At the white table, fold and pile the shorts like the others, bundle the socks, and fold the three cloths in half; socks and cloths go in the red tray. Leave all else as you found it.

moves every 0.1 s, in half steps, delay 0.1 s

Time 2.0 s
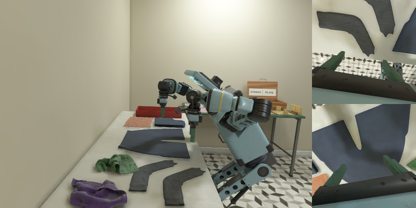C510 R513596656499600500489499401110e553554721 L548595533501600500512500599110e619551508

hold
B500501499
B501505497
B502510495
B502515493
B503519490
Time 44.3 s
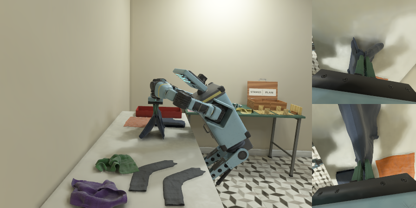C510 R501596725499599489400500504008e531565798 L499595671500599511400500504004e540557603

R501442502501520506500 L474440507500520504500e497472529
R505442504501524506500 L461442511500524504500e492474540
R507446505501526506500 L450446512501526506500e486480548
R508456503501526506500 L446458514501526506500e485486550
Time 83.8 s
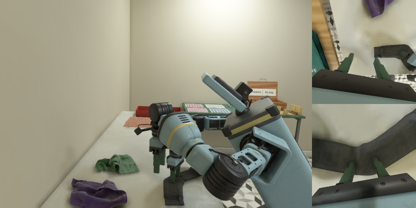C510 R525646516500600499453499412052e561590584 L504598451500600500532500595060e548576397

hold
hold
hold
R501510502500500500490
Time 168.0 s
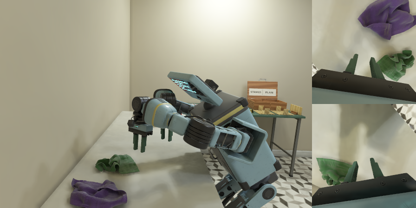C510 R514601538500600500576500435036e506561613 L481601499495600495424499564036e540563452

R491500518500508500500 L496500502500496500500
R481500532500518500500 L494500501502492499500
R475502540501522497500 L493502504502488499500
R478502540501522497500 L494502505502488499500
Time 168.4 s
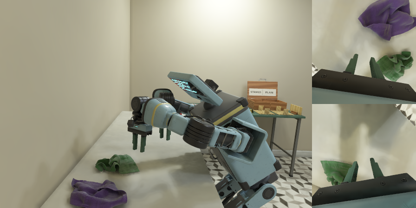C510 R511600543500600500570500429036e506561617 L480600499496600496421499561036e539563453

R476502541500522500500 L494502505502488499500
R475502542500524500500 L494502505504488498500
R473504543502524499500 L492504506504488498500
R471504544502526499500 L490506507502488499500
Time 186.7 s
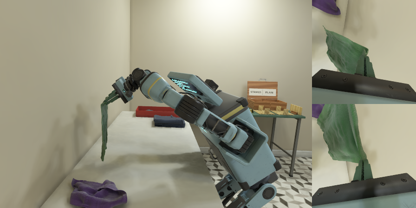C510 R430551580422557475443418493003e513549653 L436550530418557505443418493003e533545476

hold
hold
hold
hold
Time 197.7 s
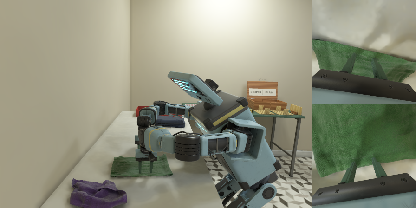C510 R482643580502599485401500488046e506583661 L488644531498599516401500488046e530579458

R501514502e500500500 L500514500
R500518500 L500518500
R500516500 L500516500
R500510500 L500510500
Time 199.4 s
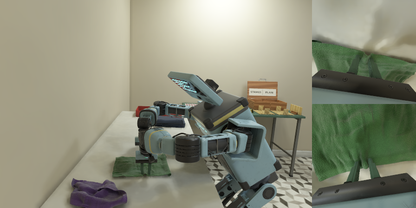C510 R482646580501599484401499488026e506584661 L488646531498599516401500488026e530581458

hold
R500510500499500498494 L500510500500500500494
hold
hold
R500510500502500499500
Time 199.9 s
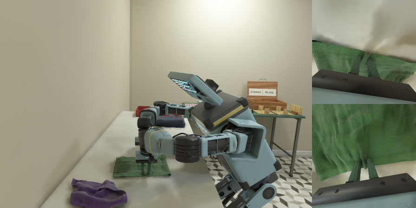C510 R482646580501599484401499488020e506584661 L488646531498599516401500488020e530581458

R500510500502500499494 L499510498500500500493
hold
hold
hold
R498510501500500500493 L499510498499500498493
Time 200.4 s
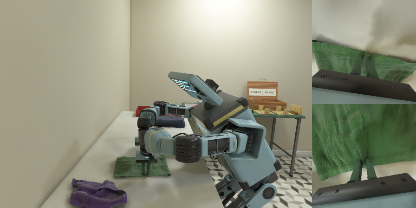C510 R482646580501599484401499488015e506584661 L488646531498599516401500488014e530581458

R498510501500500500493 L499510498499500498493
R501510502 L500510500
L500510500500500500500
R501510502501500497500
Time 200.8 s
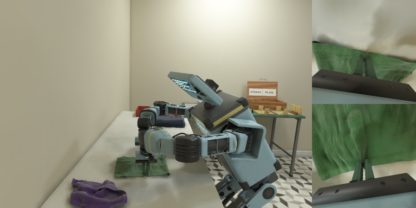C510 R482646580501599484401499488008e506584661 L488646530498599515401500488007e530581459

hold
hold
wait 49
R501494502 L500494500
R501478502 L500478500
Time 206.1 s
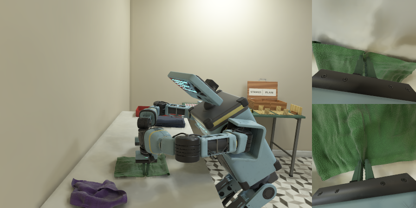C510 R482646580502599484401500488007e506584661 L488646530498599515401500488006e530581459

R498462501500500500495 L498462501500500500495e504478498
R500456500 L500456500e503472501
R500452500 L500452500e504474498
R499448498 L500448500e506474499
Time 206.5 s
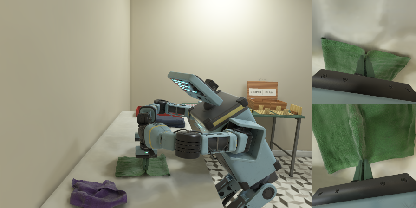C510 R482638581502599485401500488003e506581661 L488638531498599515401500488003e531577459

R497444499 L500444500
R500442500 L500442500
R500438500 L500438500
R500434500e504466495 L498434501
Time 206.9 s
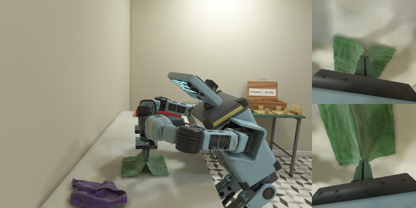C510 R482626580502599485401500488003e507575661 L488626530498599515401500488003e532571459

R500436500e506460495 L500434500
R500434500 L500434500
R499436498 L500436500
R499440498 L501440502
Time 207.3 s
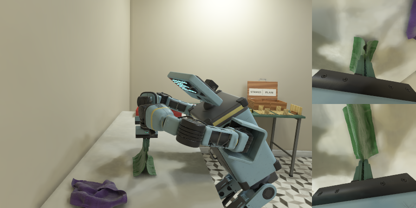C510 R482611580502599485401500488003e508568660 L488611530498599515401500488003e533565460

R500444500 L498444501
R500448500 L500448500e506472508
R500452500 L500452500e506472508
R500456500 L500456500
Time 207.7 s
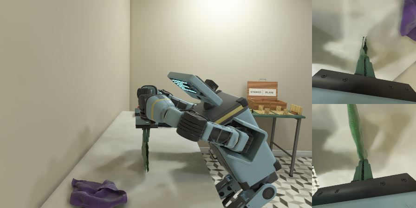C510 R482599580502599485401500488003e509562659 L488599531498599515401500488003e534559461

R499460498 L498460501
R499466498 L500466500
R500480500 L500478500
hold
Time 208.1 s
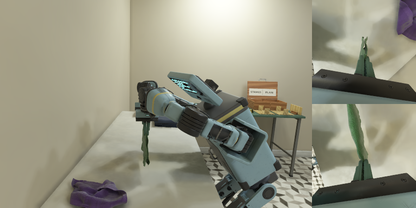C510 R482591580502599485401500488003e510558657 L488591531498599515401500488003e534555463

R498500501
R498500501
hold
hold
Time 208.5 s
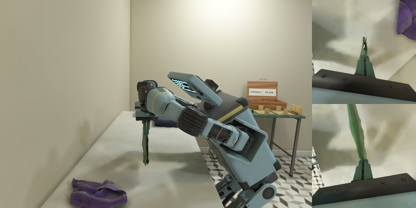C510 R482591580502599485401500488003e510558657 L488590531498599515401500488003e535555463

hold
hold
hold
hold
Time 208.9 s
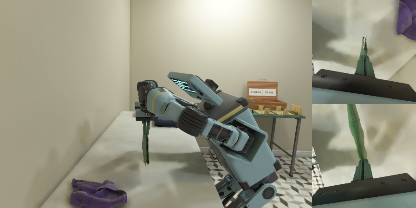C510 R482591580502599485401500488003e510558657 L488591531498599515401500488003e535555463

hold
hold
hold
hold
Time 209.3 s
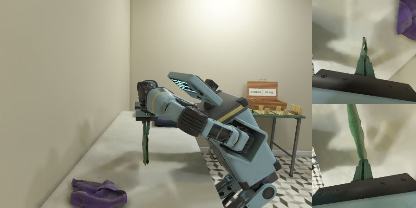C510 R482591580502599485401500488003e510558657 L488591531498599515401500488003e535555463

hold
hold
hold
hold
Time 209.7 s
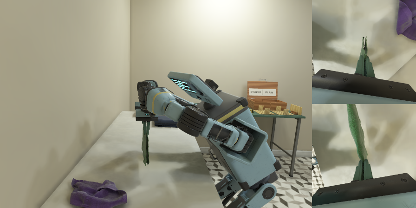C510 R482591580502599485401500488003e510558657 L488591531498599515401500488003e535555463

hold
hold
hold
hold
hold
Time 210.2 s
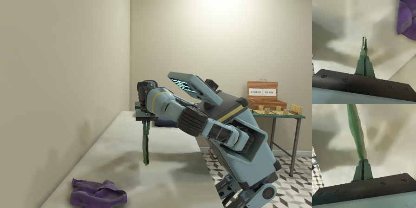C510 R482591580502599485401500488003e510558657 L488591531498599515401500488003e535555463

Re492518497
Re488526495
R504500498500502500500e490522494 L498500496
R509494491500508500500 L495494489502506499500
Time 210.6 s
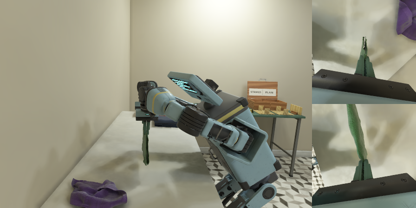C510 R482590580502599484401500488003e509561656 L488591531498599515401500488003e535555463

R515490486500514500500 L492488484502514499500
R519486481500516500500 L490488480500518500500
R520486478500518500500 L489488479498518501500
R519486477500520500500 L488486477500520500500
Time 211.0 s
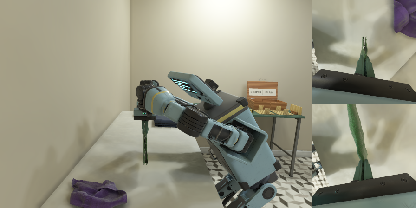C510 R485588577500599484400500498003e508561655 L486588527500599516400500498003e535555463

R523486475500522500500 L485484476500522500500
R526484471500524500500 L485484474500524500500
R526482467500524500500 L484482472500524500500
R526480464500526500500 L484482472500526500500
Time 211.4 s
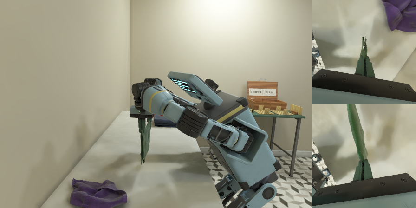C510 R491585571498599485401500516003e509557651 L483585521502599516401500515003e534556463

R527480461500528500500 L482482473500528500500
R527482461500528500500 L483482475499528498500
R526484459500528500500 L483484475499528498500
R526488459500526500500 L484488477500526500500
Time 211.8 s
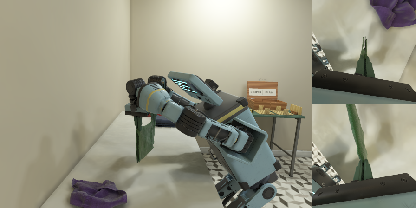C510 R496581563495599485407500536003e509551644 L479581516506599515406500535003e533556465

R525492460500524500500e503486462 L485492479500524500500
R521496462500522500500e501492463 L486496482498524501500
R518498466500522500500e500498464 L488500486500522500500
R518500468498520501500e499500467 L489500488500520500500e499492507
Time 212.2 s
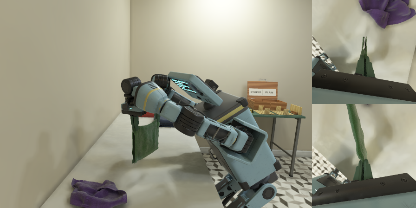C510 R502579554492599487415500552003e510548636 L476579511508599513415500552003e532556468

R517502471500518500500e496506466 L491500487500518500500e501490506
R515500472500516500500e495510464 L492498488500516500500e502488508
R512500476500514500500e499506471 L493500490500514500500e501492506
R507500487500508500500
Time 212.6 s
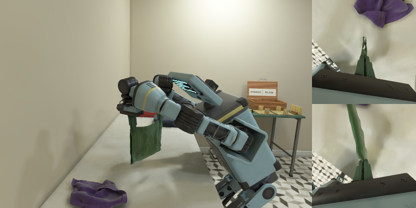C510 R505579547490599488422500563003e510549628 L473579509510599512422500563003e531554469

hold
hold
hold
hold
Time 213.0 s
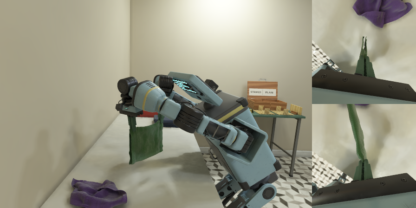C510 R506579547490599488423500564003e510549626 L473579508510599512423500564003e531553470

hold
Re495510494
Re487526489
Re485536483
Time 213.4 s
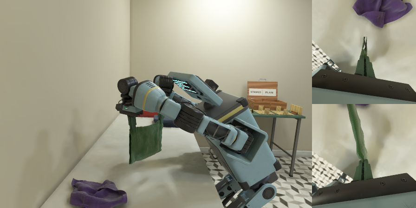C510 R506579547490599488423500564003e509550626 L473579508510599512423500564003e531553470

Re484542481
L500500500
hold
R500500500
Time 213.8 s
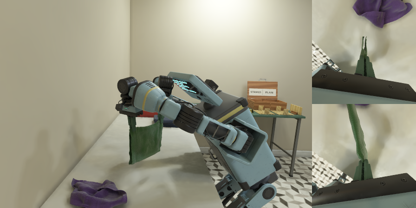C510 R505579547490599488423500564003e506557623 L473579508510599512423500564003e531554470

hold
hold
hold
B500499499
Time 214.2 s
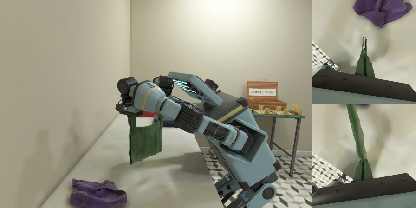C510 R505579547490599488423500564003e506557623 L473579508510599512423500564003e531554470

B500496498
B500492496
B499489494
B499487492
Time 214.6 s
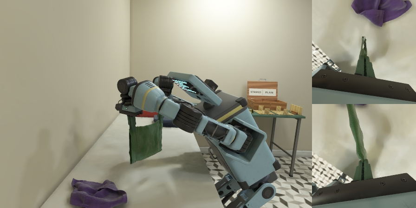C510 R505579549490599488424500565003e506557626 L472579511510599512424500565003e531554472

B499485491
B499482490
B499479489
B499477487
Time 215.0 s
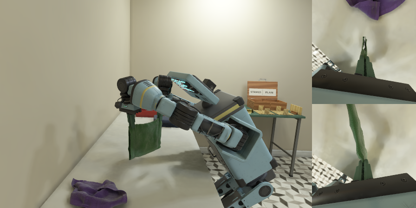C510 R504579560490599488426500567003e508557635 L470579523510599512426500567003e528554481

B499474485
B499473484
B499471483
B498469482
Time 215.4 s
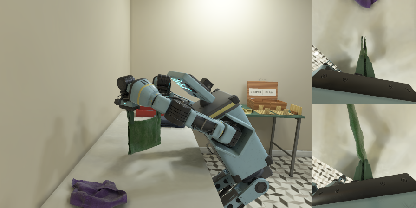C510 R503579576489599489429500570003e510557651 L467579541511599511429500570003e523554496

B498467481
B498465480
B498464480
B498463479
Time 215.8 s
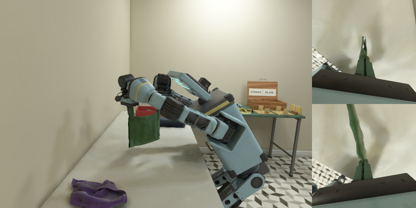C510 R503579598489599489433500575003e514557671 L465579564511599511433500574003e518554515

B498462478
B498462478
B498461478
B498460478
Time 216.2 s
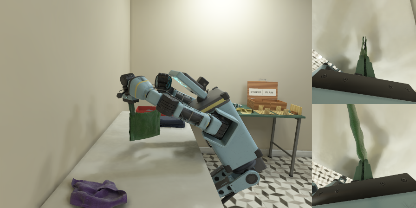C510 R504579621488599490438500579003e520557693 L464579591512599510438500579003e514554538

B498461478
B497461477
B497461477
B498462478
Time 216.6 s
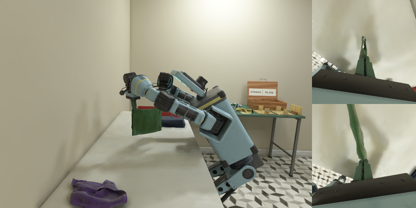C510 R507579646487599491444500583003e528557717 L465579618513599509444500583003e511554562

B498462479
B498464480
B498465480
B498466480
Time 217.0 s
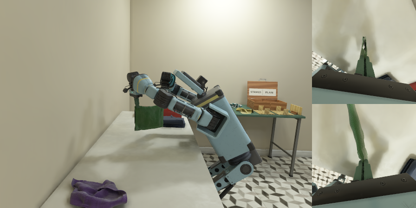C510 R511579669487599492449500586003e536557738 L468579644513599508449500586003e510554585

B498468481
B499469482
B499471484
B499474485
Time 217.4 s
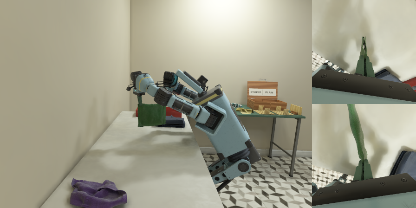C510 R516579689486599493454500589003e546557757 L471579666514599507454500589003e510554606

B499476486
B499478487
B499480489
B499483490
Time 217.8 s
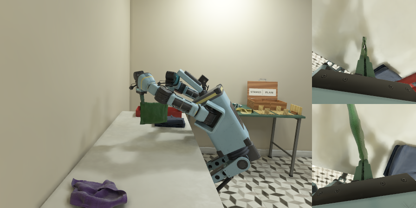C510 R520579703486599493458500591003e553557770 L475579682514599507458500591003e511554621

B499485492
B499488494
B500491495
B500494496
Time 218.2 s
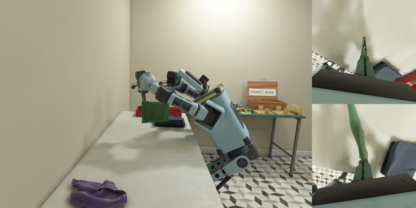C510 R523579711486599493460500592003e558557778 L477579691514599506460500592003e512554630

hold
B500499499
B501497498
B503494497
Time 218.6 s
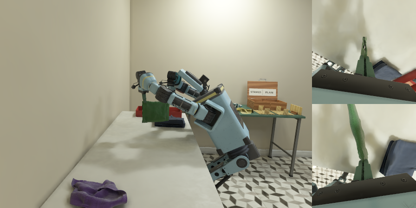C510 R524579713486599494461500592003e559557781 L477579693514599506461500592003e512554632

B504491495
B505488493
B507485491
B508482489
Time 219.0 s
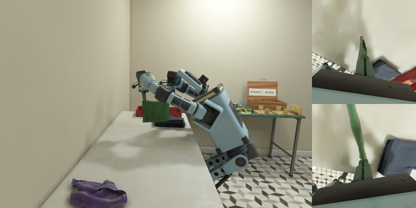C510 R524579719486599494463500593003e560557786 L477579700514599506462500593003e511554638

B509479487
B510476486
B511474485
B512472483
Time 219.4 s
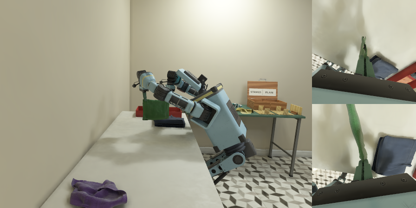C510 R525579734485599495466500594003e563557798 L477579717515599505466500594003e509554652

B513470481
B514468480
B515466480
B515465479
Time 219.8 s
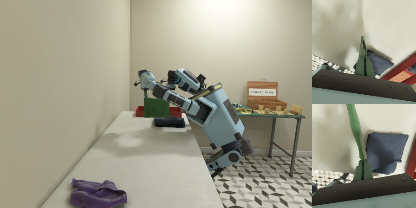C510 R527579755485599495472500596003e569557816 L479579741515599505471500596003e506554673

B515463478
B516462477
B517462477
B517461477
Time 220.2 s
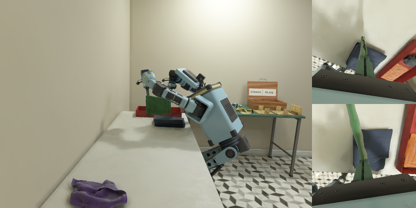C510 R531579779485599496478500598003e577557837 L482579768515599504478500598003e505554699

B517460477
B517460476
B516461476
B516462477
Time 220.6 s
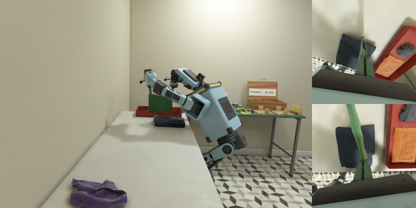C510 R537579805485599497486500599003e587557859 L488579798515599502485500599003e505554727

B516462477
B516462477
B516464478
B515465479
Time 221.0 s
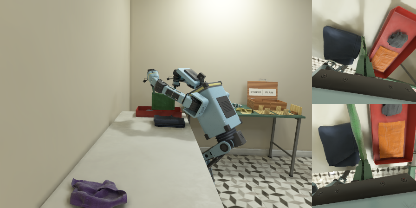C510 R545579829484599499492500600003e599557880 L495579826515599501492500600003e508554754

B514467481
B513469482
B513471482
B512473483
